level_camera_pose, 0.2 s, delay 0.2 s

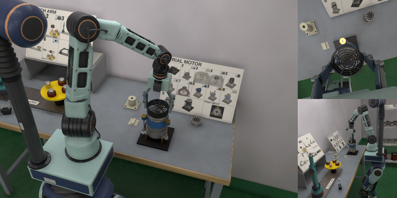R 70 856 1004, 0 100 0, 96 0 -28, 104. Base. Camera 1057, 2 63 78, 100 -3 0
R518714501500600500596500472104 B500500500

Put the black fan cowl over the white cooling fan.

R518719501500600501596500472093
